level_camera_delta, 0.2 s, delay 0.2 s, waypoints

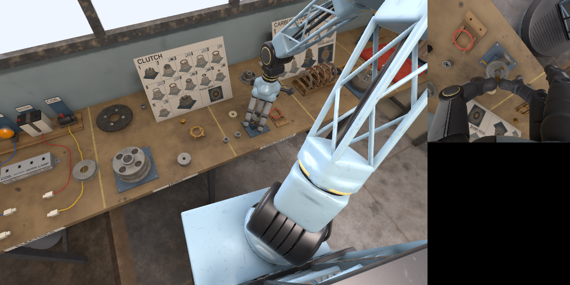R 203 701 611, -1 100 1, -40 0 -92, 1, tips 0 -15 158, 30 101 173, 0 9 160, -30 101 173. Camera 835, 0 85 53, 100 0 0

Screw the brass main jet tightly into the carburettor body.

R500505501500500500499t500502499i500500500m500497498r500500500
